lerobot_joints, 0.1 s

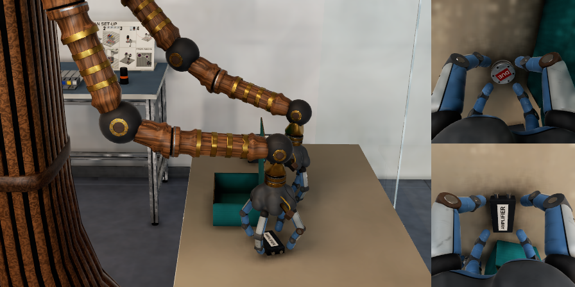R joints 15 15 -21 71 10 -86 -149, 634 -213 831, -3 8 -100, -89 45 7, 102, tips 0 -61 179, 61 0 179, 0 61 179, -61 0 179. L joints -10 34 -13 41 10 -81 63, 692 68 831, -13 0 -99, -70 -71 9, 76, tips 0 48 179, 48 0 179, 0 -48 179, -47 0 179. Torso joints 638. Base. Camera 518 -1684 1702, -2 93 -37, 100 3 0
{"right_j1.pos": 15.2, "right_j2.pos": 15.0, "right_j3.pos": -21.3, "right_j4.pos": 70.7, "right_j5.pos": 10.2, "right_j6.pos": -85.9, "right_j7.pos": -148.7, "right_grip.pos": 52, "right_thumb_x.pos": 0.0, "right_thumb_y.pos": -60.9, "right_thumb_z.pos": 179.0, "right_index_x.pos": 60.9, "right_index_y.pos": 0.0, "right_index_z.pos": 179.0, "right_middle_x.pos": 0.0, "right_middle_y.pos": 60.9, "right_middle_z.pos": 179.0, "right_ring_x.pos": -60.9, "right_ring_y.pos": 0.0, "right_ring_z.pos": 179.0, "left_j1.pos": -9.6, "left_j2.pos": 33.6, "left_j3.pos": -13.0, "left_j4.pos": 41.3, "left_j5.pos": 9.6, "left_j6.pos": -81.2, "left_j7.pos": 63.3, "left_grip.pos": 39, "left_thumb_x.pos": 0.0, "left_thumb_y.pos": 47.7, "left_thumb_z.pos": 178.7, "left_index_x.pos": 47.6, "left_index_y.pos": 0.0, "left_index_z.pos": 179.0, "left_middle_x.pos": 0.0, "left_middle_y.pos": -47.7, "left_middle_z.pos": 179.0, "left_ring_x.pos": -47.3, "left_ring_y.pos": 0.0, "left_ring_z.pos": 179.0, "t1.pos": 638.4, "forward.pos": 0.0, "left.pos": 0.0, "turn_left.pos": 0.0}

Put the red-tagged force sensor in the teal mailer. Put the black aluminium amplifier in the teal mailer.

{"right_j1.pos": 15.1, "right_j2.pos": 15.0, "right_j3.pos": -21.3, "right_j4.pos": 69.7, "right_j5.pos": 10.2, "right_j6.pos": -84.6, "right_j7.pos": -148.8, "right_grip.pos": 52, "right_thumb_x.pos": 0.0, "right_thumb_y.pos": -61.0, "right_thumb_z.pos": 179.1, "right_index_x.pos": 60.9, "right_index_y.pos": 0.0, "right_index_z.pos": 179.3, "right_middle_x.pos": 0.0, "right_middle_y.pos": 60.9, "right_middle_z.pos": 179.3, "right_ring_x.pos": -60.9, "right_ring_y.pos": 0.0, "right_ring_z.pos": 179.3, "left_j1.pos": -9.7, "left_j2.pos": 33.7, "left_j3.pos": -12.9, "left_j4.pos": 39.9, "left_j5.pos": 9.7, "left_j6.pos": -79.7, "left_j7.pos": 63.1, "left_grip.pos": 39, "left_thumb_x.pos": 0.0, "left_thumb_y.pos": 47.7, "left_thumb_z.pos": 178.8, "left_index_x.pos": 47.9, "left_index_y.pos": 0.0, "left_index_z.pos": 179.1, "left_middle_x.pos": 0.0, "left_middle_y.pos": -47.9, "left_middle_z.pos": 179.1, "left_ring_x.pos": -47.6, "left_ring_y.pos": 0.0, "left_ring_z.pos": 179.1, "t1.pos": 638.4, "forward.pos": 0.0, "left.pos": 0.0, "turn_left.pos": 0.0}
